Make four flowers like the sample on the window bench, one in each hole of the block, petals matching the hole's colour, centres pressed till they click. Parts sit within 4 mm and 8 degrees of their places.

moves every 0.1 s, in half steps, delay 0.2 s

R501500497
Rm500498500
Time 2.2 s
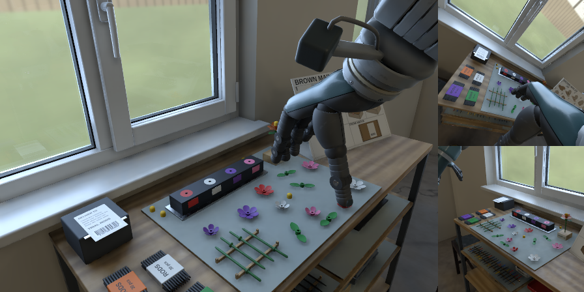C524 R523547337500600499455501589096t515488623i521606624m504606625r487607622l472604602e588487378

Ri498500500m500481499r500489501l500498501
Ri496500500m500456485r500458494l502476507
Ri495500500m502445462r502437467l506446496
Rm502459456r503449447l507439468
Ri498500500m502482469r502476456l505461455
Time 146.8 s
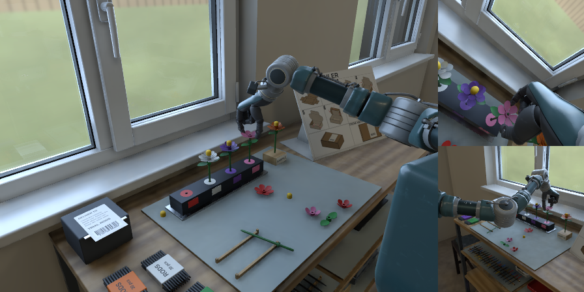C524 R518593476503600499430503571026t515518624i515575625m507544567r490541559l478540554e604563419

R500504496t500499500i500501500
Rt500499500i500501500
Rt500498500i500502500
Rt500498500i500502500
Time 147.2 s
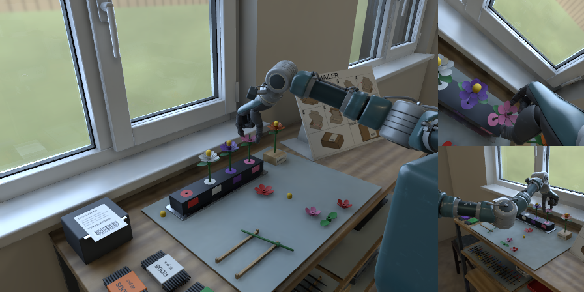C524 R518595475503600499430503571028t515517624i515576625m507544567r490541559l478540554e604564419

Rt500495500i500505500m500500501r500500501l500500501
Ri500505500m500500504r500499503l501499502
Rm500500506r500498503l501499504
Rr500499503l501499504
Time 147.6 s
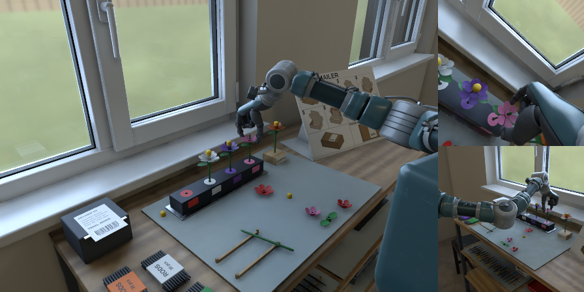C524 R518595475503600499430503571034t515513624i515581625m507544568r490541561l478540555e604564419

Rt500499500m500500503r500500502
Rm500500502r500500502l500500502
Rr500500502
hold
Rr500501501
R499496498r500501501
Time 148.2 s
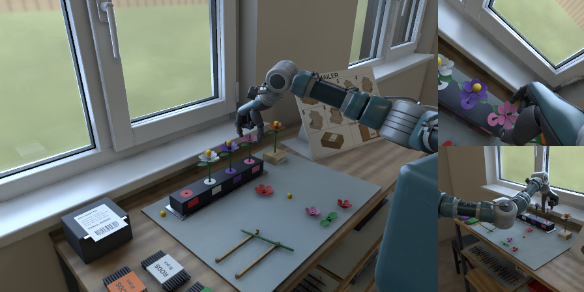C524 R518594475503600499430503571036t515511624i515582625m507544574r490539565l479539559e604564419

R499480498
R500464496e496476505
R500458496
R500464496
R498478497
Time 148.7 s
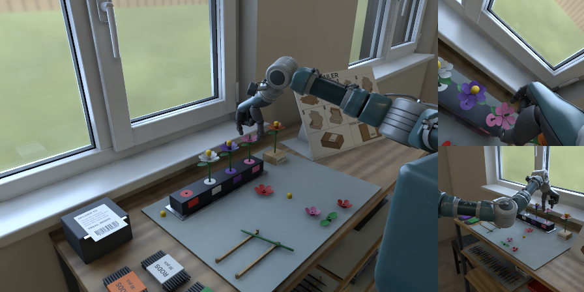C524 R518590475503600499430503571036t515511624i515582625m507544574r490540566l479539559e604561419

hold
hold
R501500497
hold
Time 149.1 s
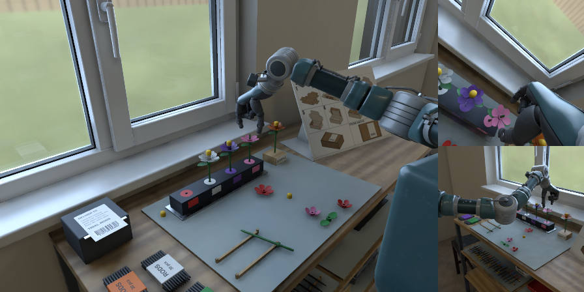C524 R518586476503600499430503571036t515511624i515582625m507544574r490540566l479539559e603559420

Rt500497500i501504500m499500504
Rt500490501i503512501m499505523
Rt500482500i505518500m498528544
Rt500481498i506516499m498554544
Rt500486498i506512498m500555527
Rm503534506
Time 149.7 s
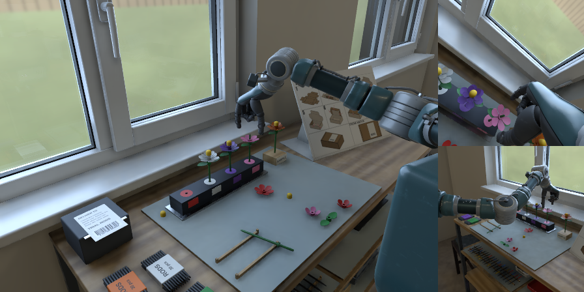C524 R518586476503600499430503571064t515498625i519597626m503557610r490540566l479539559e603559420

Rm502516499
Rm501506500
hold
hold
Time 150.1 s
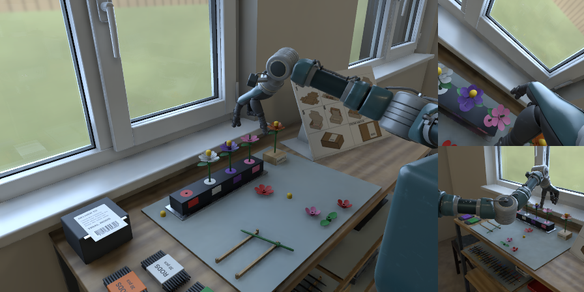C524 R518586476503600499430503571096t515488623i524606624m506604625r490540566l479539559e603559420

R505490490500498500500t500508502i500497501m500497500
R514482477500496500500t500513501i500492501m500492499
R529486453500488500500t500516501i500489501m500489500
R544500431501480502500t500512500i500488500m500488500
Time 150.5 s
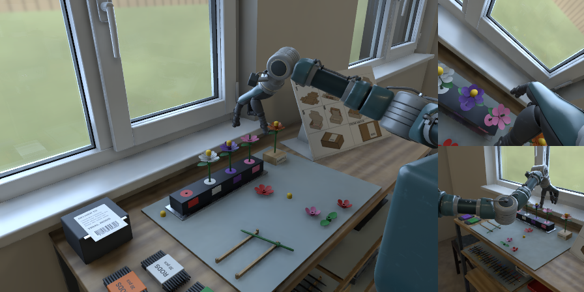C524 R519585474503600498429503570093t515494624i524602625m506603625r490540566l479539559e605559420

R555514419501474502500t500511500i500489500m501488500
R558524413500470500500t500512500i500489500m501488500
R557532411498468501500t500511500i500489500m500488500e589524479
R555538412498470501500t500504500i500490500m500489500
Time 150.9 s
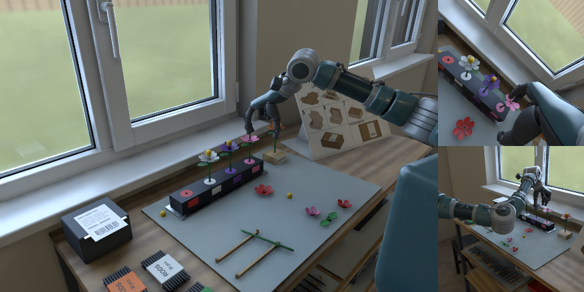C524 R529587459502600500418502557062t515510624i523587626m507588625r490540566l479539559e622565418

R555542415500470500500t500502500i500495500m500495500
R553546416500470500500t500502500
R552548419498470501500t501515498i500493499m500494498r500500498l500500498
R552552419498470501500t500499500i500499500m500499500r500499500l501500500
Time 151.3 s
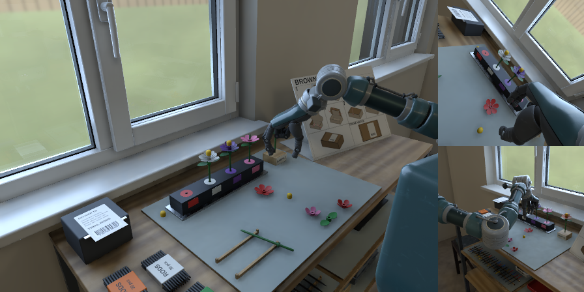C524 R541595441502600500408501538047t515516624i523578626m507578625r490540566l479539559e639569411

R548558424498470501500t500498500r500500501
R545562429498470501500m500502501r500500501l500500501
R535560444500474500500i500501500
R525552460500482500500
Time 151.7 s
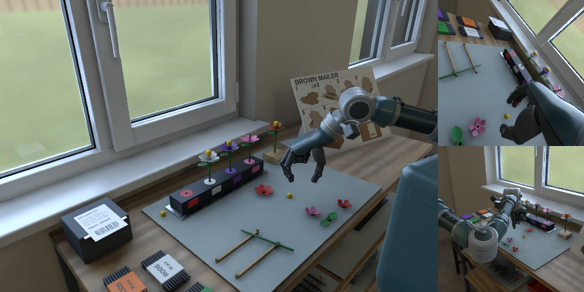C524 R551607426500600500402500518044t515518624i523577626m507577625r490540566l479539559e653572403

R513540475498490501500
R506528487498494501500
R503514493500498500500
R501504497
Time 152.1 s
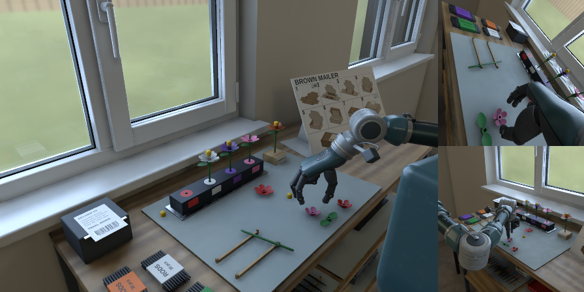C524 R555616420500600500400500508045t515517624i523577625m507577625r490540566l478539560e658573399

hold
hold
R499512498
R499524498
R499530498
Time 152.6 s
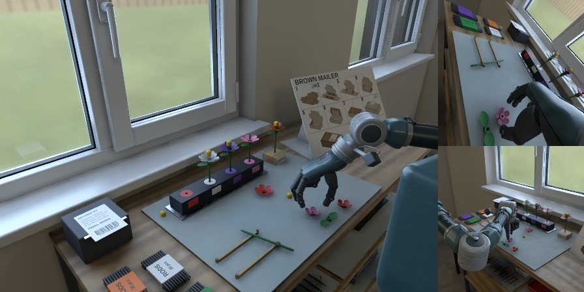C524 R555617420500600500400500509045t515517624i523577625m507577625r490540566l478539560e658573399

R499524498
R499514498
hold
hold
